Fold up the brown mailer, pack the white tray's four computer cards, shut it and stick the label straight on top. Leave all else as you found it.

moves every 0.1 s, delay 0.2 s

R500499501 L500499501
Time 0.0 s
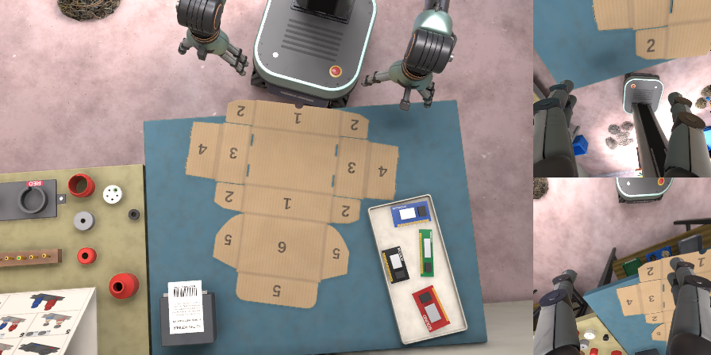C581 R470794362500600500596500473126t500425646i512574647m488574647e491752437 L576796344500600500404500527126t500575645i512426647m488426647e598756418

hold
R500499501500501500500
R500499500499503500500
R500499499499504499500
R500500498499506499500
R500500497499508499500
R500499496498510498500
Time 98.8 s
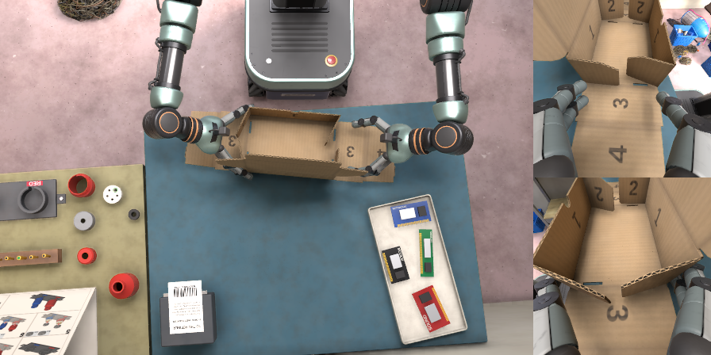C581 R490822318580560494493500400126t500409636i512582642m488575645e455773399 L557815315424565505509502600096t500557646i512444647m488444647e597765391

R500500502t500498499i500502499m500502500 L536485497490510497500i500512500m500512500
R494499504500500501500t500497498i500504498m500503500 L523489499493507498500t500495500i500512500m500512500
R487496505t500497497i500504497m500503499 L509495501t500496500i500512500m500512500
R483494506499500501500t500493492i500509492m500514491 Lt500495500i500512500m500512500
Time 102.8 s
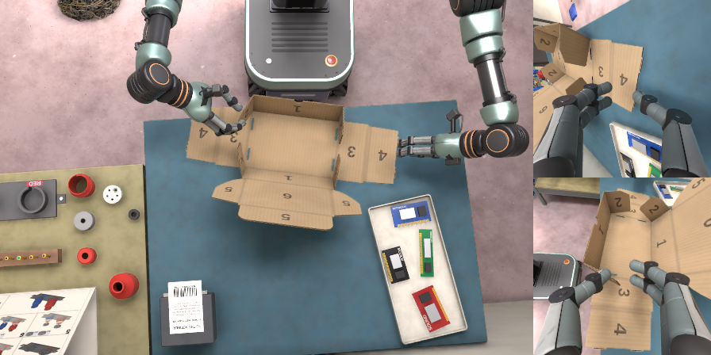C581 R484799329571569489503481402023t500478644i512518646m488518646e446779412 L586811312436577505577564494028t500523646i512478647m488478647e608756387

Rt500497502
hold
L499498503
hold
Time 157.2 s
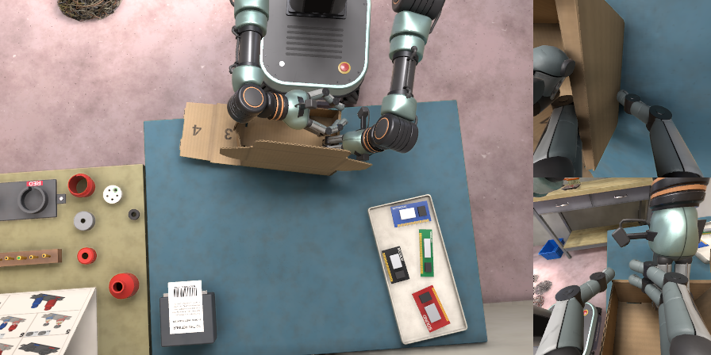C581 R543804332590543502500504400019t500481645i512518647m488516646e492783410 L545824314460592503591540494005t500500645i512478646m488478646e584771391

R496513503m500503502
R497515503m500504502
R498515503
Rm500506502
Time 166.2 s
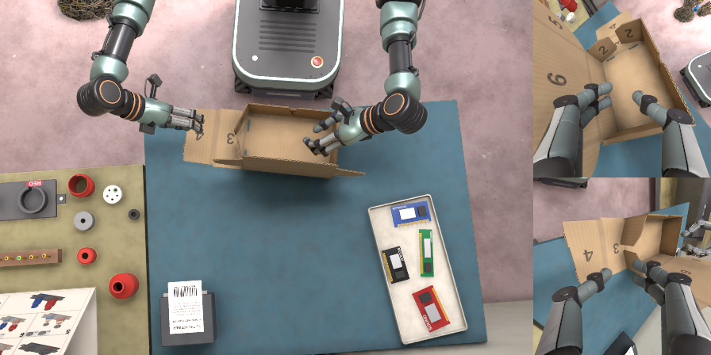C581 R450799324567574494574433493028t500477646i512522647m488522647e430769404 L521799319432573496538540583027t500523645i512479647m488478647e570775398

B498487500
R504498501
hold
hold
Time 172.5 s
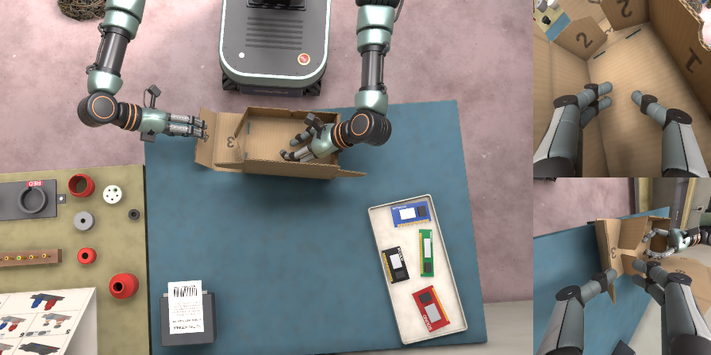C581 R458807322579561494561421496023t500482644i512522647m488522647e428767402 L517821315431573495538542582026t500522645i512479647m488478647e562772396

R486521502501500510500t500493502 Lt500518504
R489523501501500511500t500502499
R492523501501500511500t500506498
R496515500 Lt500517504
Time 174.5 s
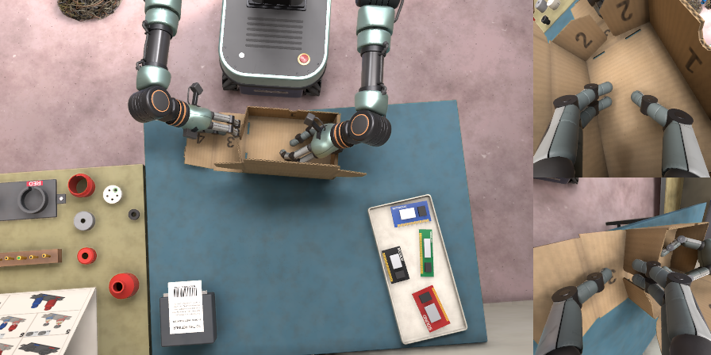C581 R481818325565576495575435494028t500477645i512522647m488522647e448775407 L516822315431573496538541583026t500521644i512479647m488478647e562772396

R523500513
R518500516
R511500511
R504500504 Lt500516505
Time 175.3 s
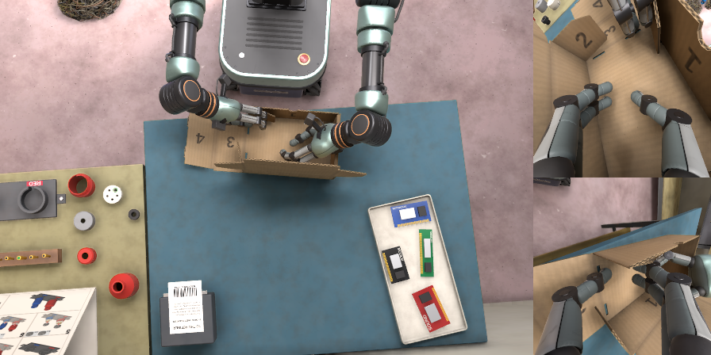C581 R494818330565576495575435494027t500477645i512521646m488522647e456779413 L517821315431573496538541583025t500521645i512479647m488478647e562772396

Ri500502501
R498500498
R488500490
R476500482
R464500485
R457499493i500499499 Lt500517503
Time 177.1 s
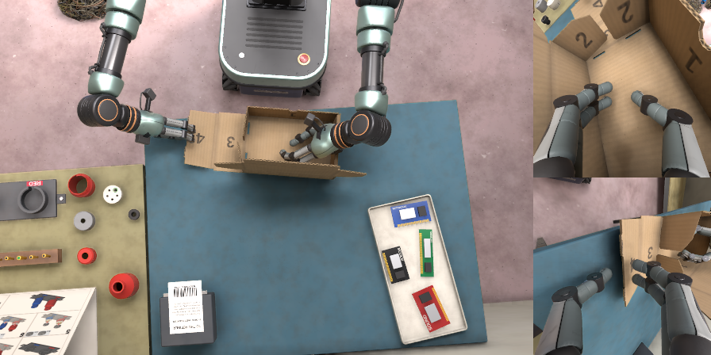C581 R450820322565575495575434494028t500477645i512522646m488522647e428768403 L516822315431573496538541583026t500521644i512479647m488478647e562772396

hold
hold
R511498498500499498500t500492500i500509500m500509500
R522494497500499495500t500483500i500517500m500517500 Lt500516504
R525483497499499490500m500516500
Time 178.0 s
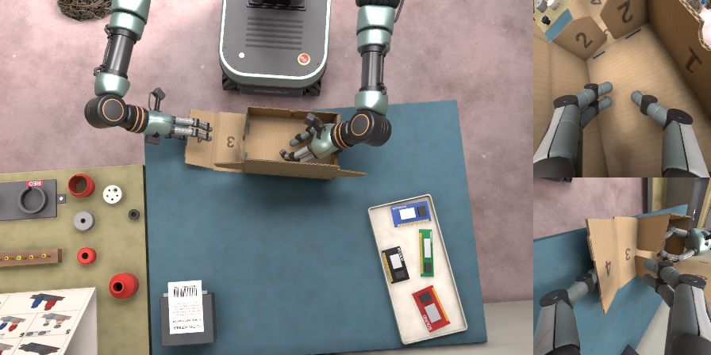C581 R462808321577563494563423495062t500460646i512538646m488538647e430769403 L516822315431573496538541583026t500521644i512479647m488478647e562772396

R528467497498501495500
R531472496498502497500 Lt500516505
R533479496498503498500
R535486496498503498500t500502500
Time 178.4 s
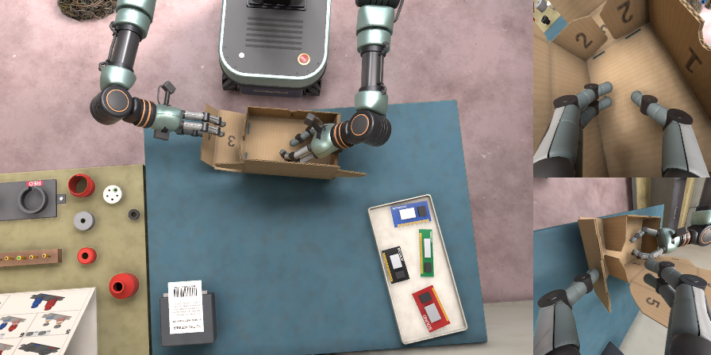C581 R471797320580559492559419496063t500459646i512539646m488539647e435771404 L516822315431573496539541583026t500521644i512479647m488478647e562772396

R536492495498503498500 Lt500517504
R537497495497503497500
R537501495497503497500
R537506495497504498500
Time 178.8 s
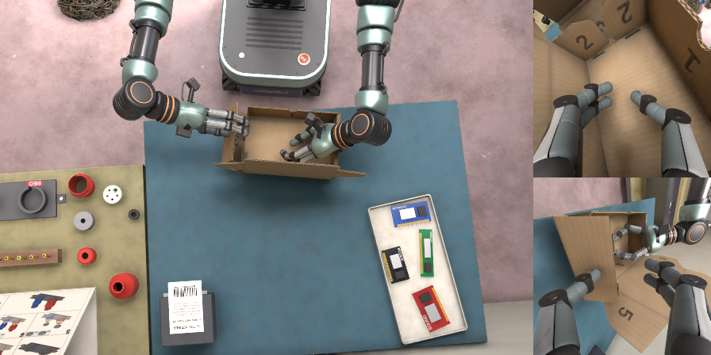C581 R486792319581556486556417496060t500461645i512539646m488539647e443773405 L517821315431573496539541583025t500521645i512479647m488478647e562772396

R535508495498504499500t500498500
R521507498t500497500
R508503499
Rt500497501 Lt500518503
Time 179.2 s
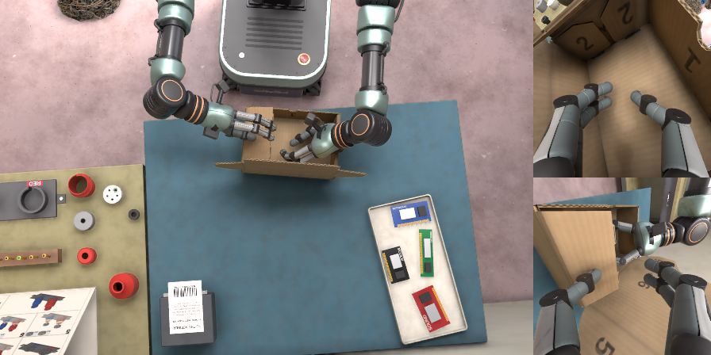C581 R499794317582555481555417496060t500462645i512539646m488539647e452775407 L517821315431572496538541583025t500521645i512479647m488478647e562772396

Rt500497501
hold
Rt500496500
hold
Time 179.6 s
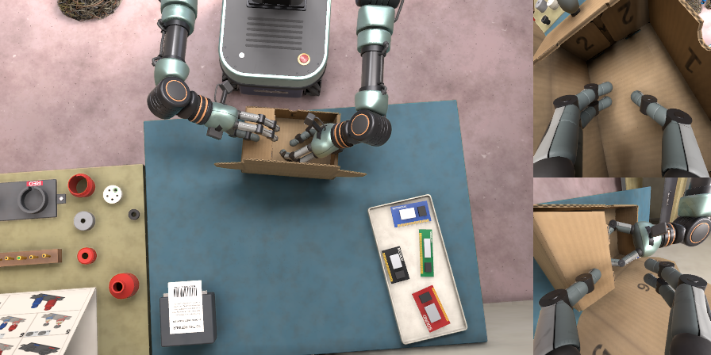C581 R499795317582554481555416496061t500461646i512539646m488539647e453775407 L516822315431573496538541583026t500521644i512479647m488478647e562772396

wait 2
R497500500
R485492501500500501500
R471485503500500503500t500496501
R460483504499501504500
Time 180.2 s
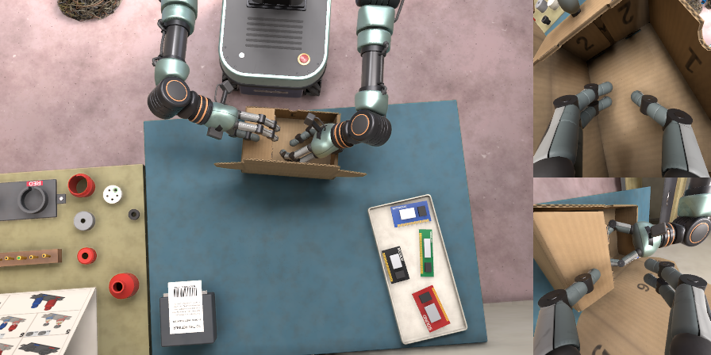C581 R499794317582554481555416496061t500460645i512539646m488539647e451775407 L516821315431572496538541583026t500521644i512479647m488478647e562772396

R455487504499501504500
R451493503499501504500
R450499502499502505500t500502500
R452509502499502506500t500503499
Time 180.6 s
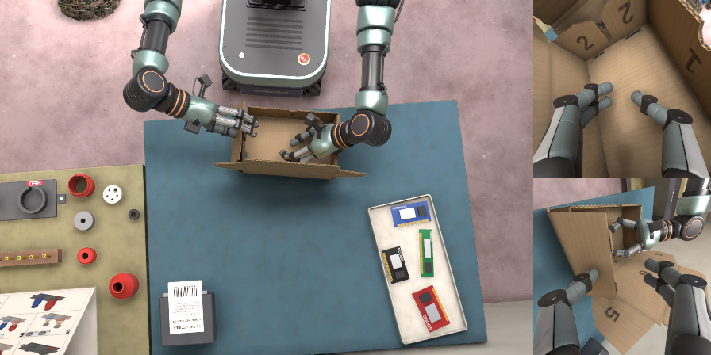C581 R482788319578559479559420496065t500457646i512539646m488539647e440775407 L516821315431572496538541583026t500521644i512479647m488478647e562772396

R454517503499502508500
R456523503499502509500
R460523502499502509500 Lt500517504
R474516501500501507500
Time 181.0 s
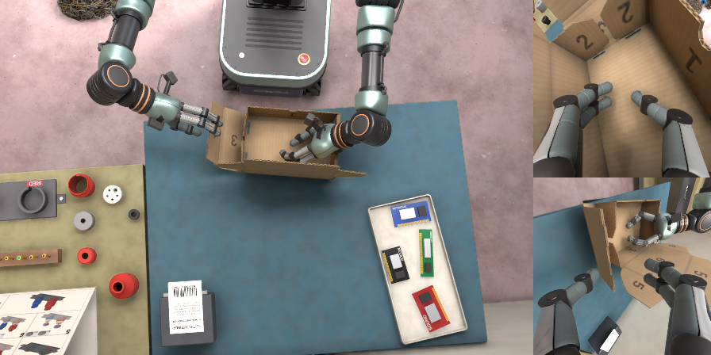C581 R462793319572565476566425496062t500459645i512539646m488539647e429775410 L516821315431573496538541583026t500521644i512479647m488478647e562772396

R490506500
hold
hold
R504516500501499503500
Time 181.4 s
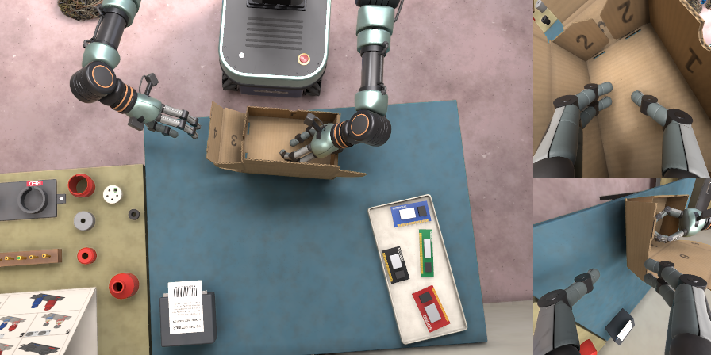C581 R453798320566570475572431495062t500460645i512539646m488539647e426775411 L516821315431573496538541583026t500521644i512479647m488478647e562772396

R508530500502498506500 Lt500516504
R518528499503498508500
R527513497503498508500
R533498497503498506500
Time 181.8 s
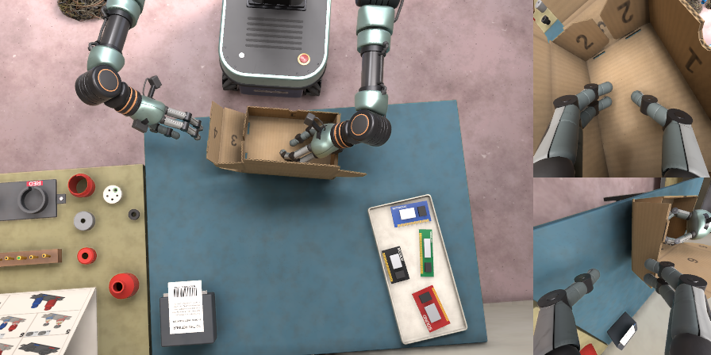C581 R455806320563574477575435495062t500460645i512539646m488539647e431776410 L516821315431573496538541583026t500521644i512479647m488478647e562772396

R534489497502498504500
R533486497502499503500
R532488497
R530491498501500501500
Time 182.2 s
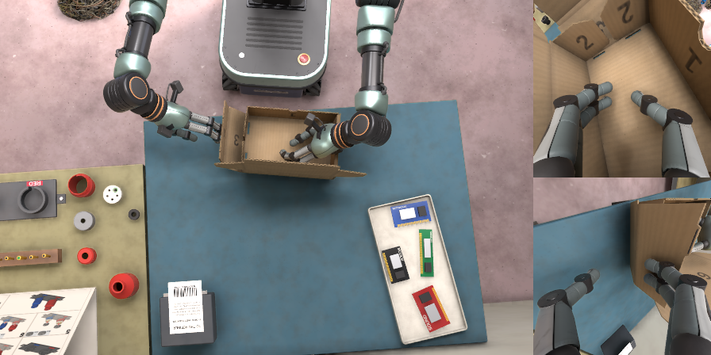C581 R470804319557580482581441495062t500460645i512539646m488539647e442775407 L516821315431573496538541583026t500521644i512479647m488478647e562772396

R529494498501499501500
R526498498502499502500
R524502497503498502500
R521507497504498504500i500502500
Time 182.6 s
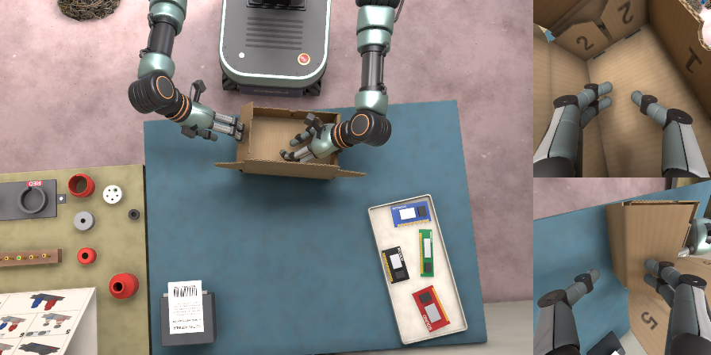C581 R480802318556581483582443495062t500460645i512538646m488539647e451773405 L516821315431573496538541583026t500521644i512479647m488478647e562772396

R517510498504498505500
R511508499502498504500i500502501
Ri500502501
Ri500502501
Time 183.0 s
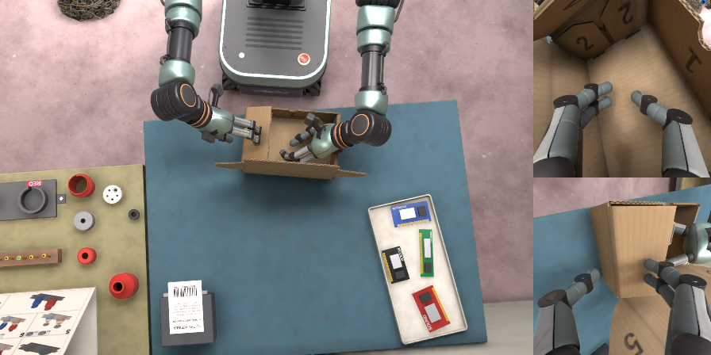C581 R488805317552585489585448494062t500460645i512538646m488539647e457770402 L516821315431573496538541583026t500521644i512479647m488478647e562772396

hold
Rt500504500i500496500m500496500
R501504499503499502500t500505500i500495500m500495500
R502508499505498504500t500505500m500495500
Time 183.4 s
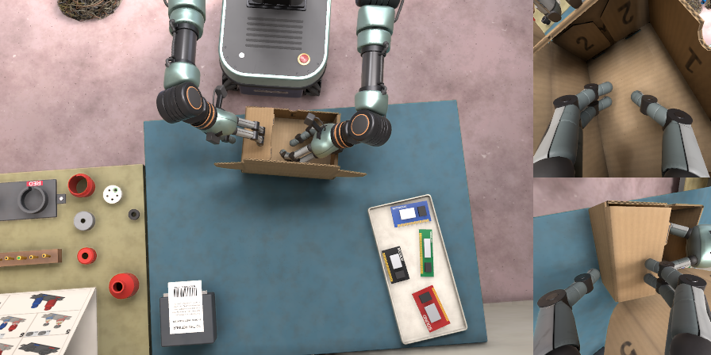C581 R489805317551585490585448495060t500461645i512539647m488537647e457770402 L516822315431573496538541583026t500521644i512479647m488478647e562772396

R502510498505498504500t500505500i500495500m500495500
R501511498503499505500t500505500m500495500
R500511498502499505500t500505500i500495499
R500511499501499505500t500505500i500494499m500495500
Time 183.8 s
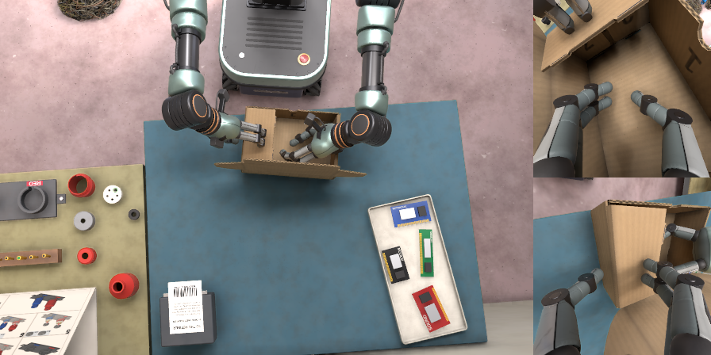C581 R489809317546589496589454494050t500467645i512535647m488534647e458766398 L517822315431572496538541583025t500521644i512479647m488478647e562772396

R499510499501500504500t500505500i500495500m500501500
R498510499500501504500t500505500i500501500m500501500
R497510498500500504500t500505500i500501500
R496511498500500503500t500505500
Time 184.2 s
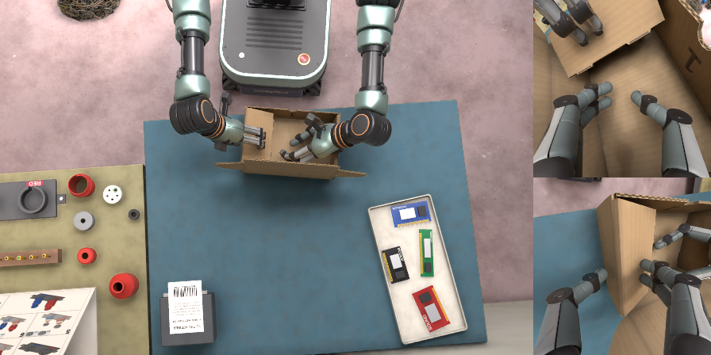C581 R489813317541591497591459494043t500473645i512533647m488534647e459764397 L517822315431572496538541583025t500521644i512479647m488478647e562772396

R497511498t500505500 Lt500517504
R498512498500500501500t500504500
R499512498500500501500t500504500
R498513499t500504500
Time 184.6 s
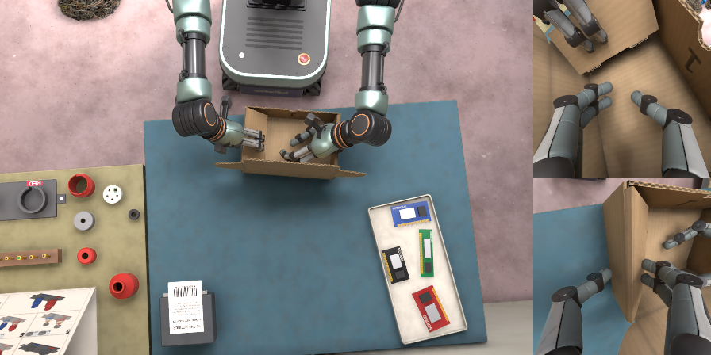C581 R488818316539592497592461494038t500479645i512534646m488534647e459764397 L517822315431572496538541583025t500521644i512479647m488478647e562772396

R498512499500501501500t500504500i500500501
R498511499t500504500i500500501
R499507499500500501500t500504500i500499500
Rt500504500i500499499
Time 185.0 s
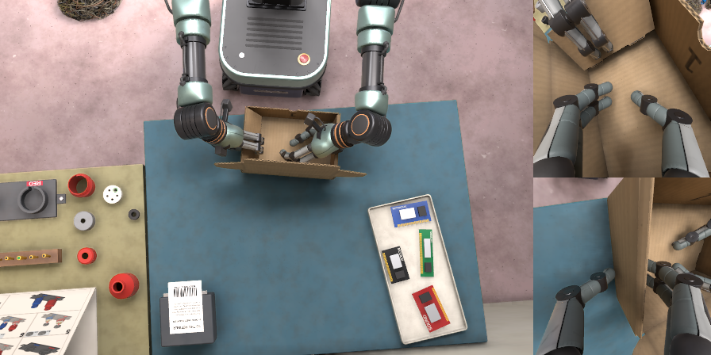C581 R487822316538592497592462494035t500483645i512535647m488535647e459763396 L517822315431572496538541583025t500521644i512479647m488478647e562772396

Rt500504500
Rt500504500
Rt500506497i500494499m500494499
Rt500517492i500484497m500484497
Rt500526484i500475494m500475493
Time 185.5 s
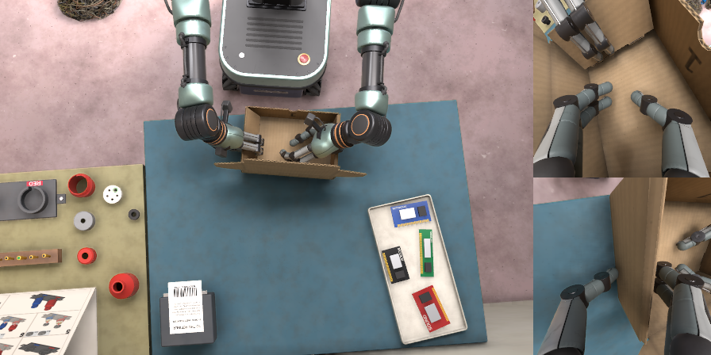C581 R487822315538593497592462494031t500487646i512535646m488535647e458763396 L516822315431572496538541583025t500521644i512479647m488478647e562772396

Rt500527483i500476493m500476493
Rt500527484i500479494m500479494 Lt500517504
Rt500525486i500486496
Rt500524486
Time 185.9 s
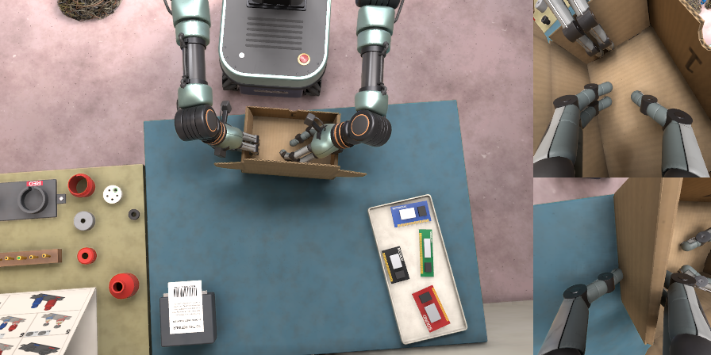C581 R486824316537593498593463493005t500496641i512518643m488518643e458763396 L516821315431573496539541583026t500522645i512479647m488478647e562772396

Rt500525485i500487495m500486495
Ri500486495
Rt500521487i500487496m500487496 L499509505t500505503i500503500m500504500
R504495499t500517490i500491497m500491497 L499500504500499500500t500501501i500503499m500502499
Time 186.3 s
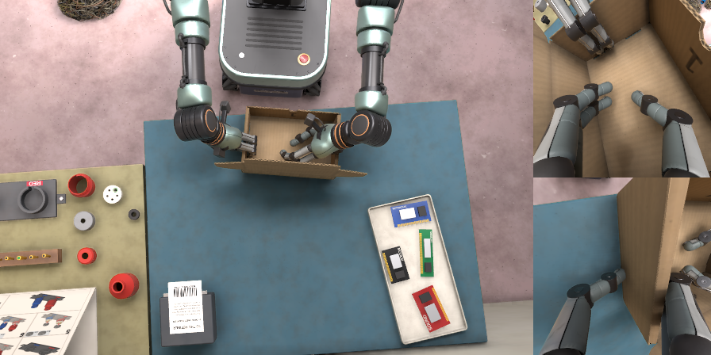C581 R486824316537593497593463493004t500498642i512519645m488519645e458763396 L517821315432573496539541583026t500522645i512479647m488478647e562772396

R503496499t500514493i500493498m500493498 L499489504501497501500t500496499i500506498m500505498
R501497500t500512494i500495498m500494498 L500477510505496503500t500490497i500509497m500508497
R498499503t500509495i500495498m500494498 L502469519509495506500t500487496i500509498m500509498
R497500504t500508496m500495498 L504468527513494508500i500507498
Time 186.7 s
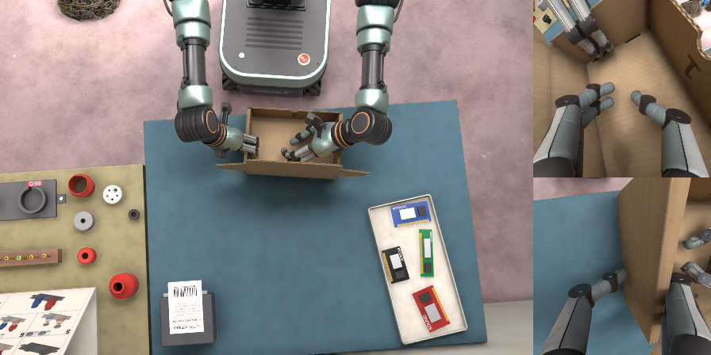C581 R487823315537593497593463494005t500499642i512521645m488521645e458763396 L517816317430572497534537586012t500515643i512486645m488485644e562774399

R497500503t500509496i500493498m500493498 L503469530516494509500t500507503i500495502m500496502
L502473526517495509500
Rt500508497i500494499 L500477521517496509500
L496482514517497508500t500503501m500497501
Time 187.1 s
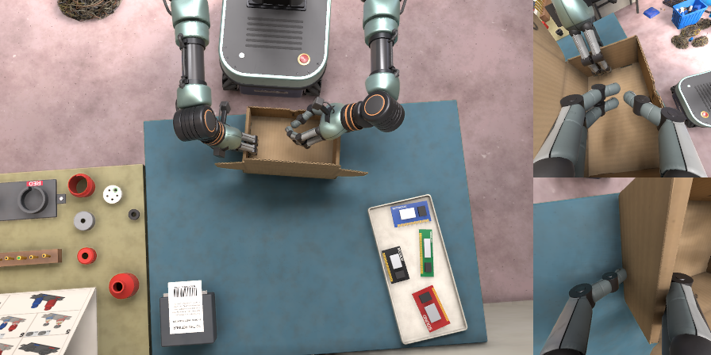C581 R486824315537593497592462494005t500499643i512521645m488521645e458763397 L518804328422562505523521595016t500517645i512484646m488484646e567779404

R499499501i500493498 L493485510518498508500
L485487507517498509500
L476489507515498508500
L461495507510499506500
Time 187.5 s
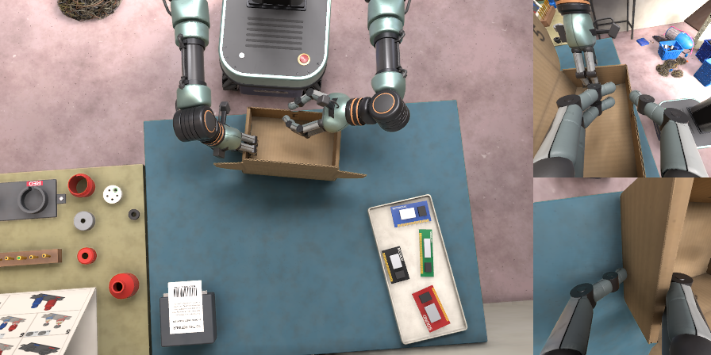C581 R486824315537593497592462494005t500499643i512521646m488521645e458763396 L515798332415551515518502598019t500519645i512483646m488482646e567778402

L450501506504500504500
L451507505
L461509504500500501500
L479506503
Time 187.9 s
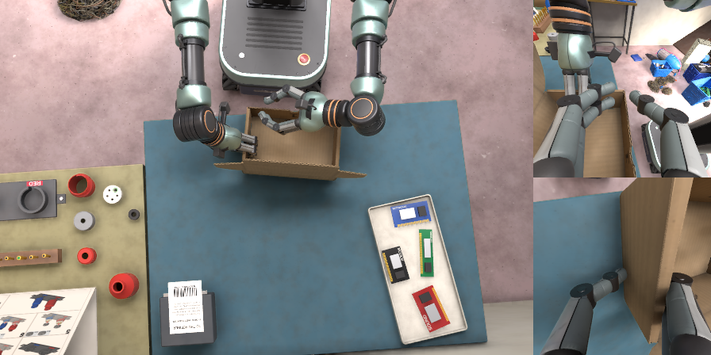C581 R486824315537593497592462494005t500499643i512521646m488521645e458763396 L495799334412544519518494598019t500519645i512483646m488482646e556777402

hold
hold
hold
hold
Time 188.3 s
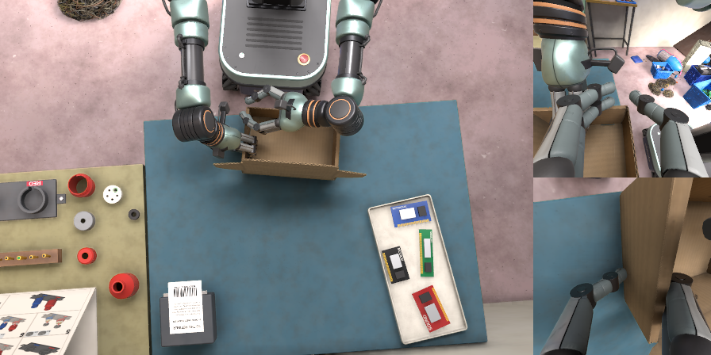C581 R486824315537593497592462494005t500499643i512521646m488521645e458763396 L491800334412544519518494598019t500519645i512483646m488482646e553776402

hold
R499499503
R499498503 L499499501
hold
hold
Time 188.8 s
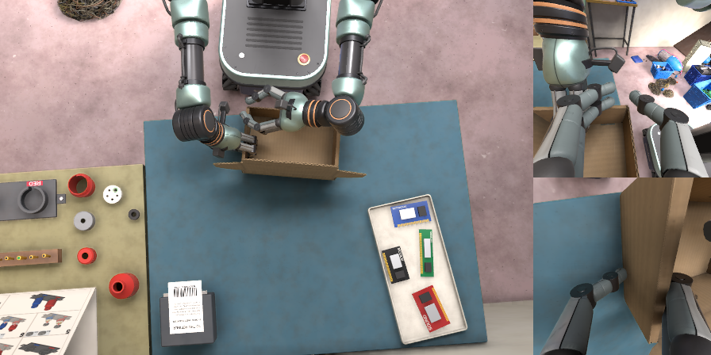C581 R485824315537593497592462494005t500499643i512521646m488521645e458764397 L491800334412544519518494598019t500519645i512483646m488482646e553776402

R500499502
hold
L501503502499500501500
L501509502
L501512502
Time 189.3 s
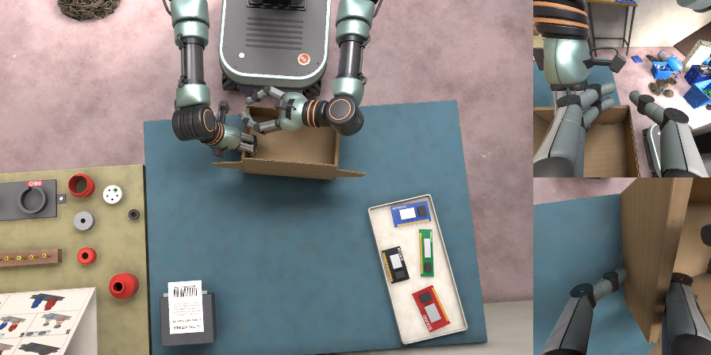C581 R485824316537593497592462494005t500499643i512521646m488521645e458764397 L491800334412544519518494598019t500519645i512483646m488482646e553776402

L501509502
L501507502
L501509502
L501512502m500499501
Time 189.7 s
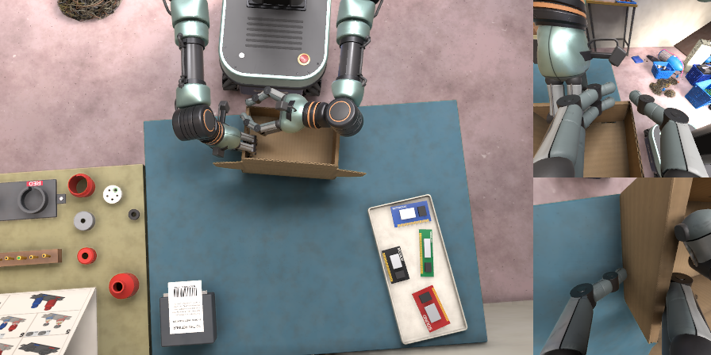C581 R486824316537593497592462494005t500499643i512521646m488521645e458764397 L491804334411543518518496598019t500519645i512483646m488483646e554776403

L502514503
L502515503m500497502
Lm500496503
Rt500506498i500492498 Lm500495503
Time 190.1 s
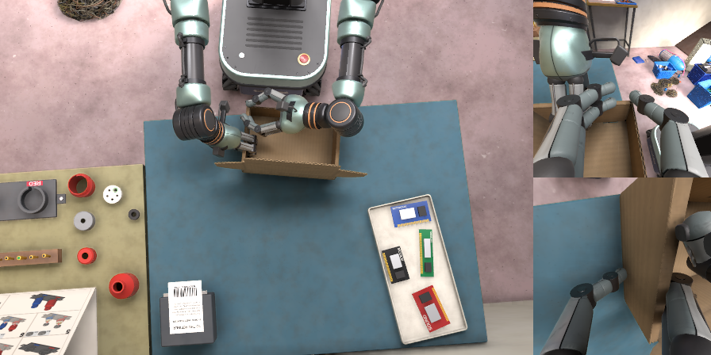C581 R485824316537593497593463494005t500499643i512522646m488521646e458764397 L491804333411542517518498598018t500519645i512483646m488485645e554776402

Lm500494504
Lm500493504
Rt500503499i500496499m500496499 Lm500492504
Rt500500499i500500499m500500499 Lm500491504
Rt500499500i500502500m500502500
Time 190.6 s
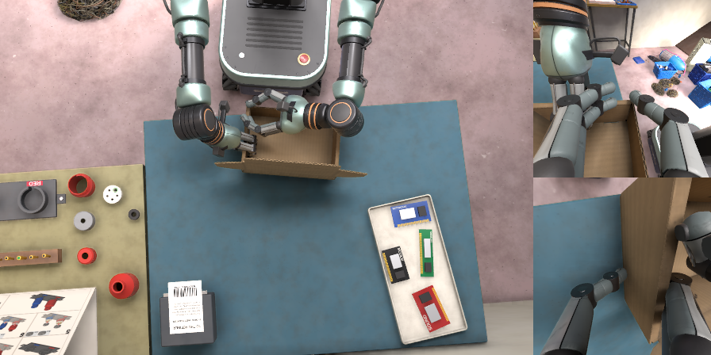C581 R485824316537593497593463494006t500499644i512522646m488522646e458764397 L491804333411542517518498598017t500519645i512483646m488486645e554776402

Rt500497500i500503500m500503500 Lm500490505
Rt500497500i500504500m500504500 Lm500489505
Ri500503500m500502500 Lm500489505
Ri500499500m500499500 Lm500488504
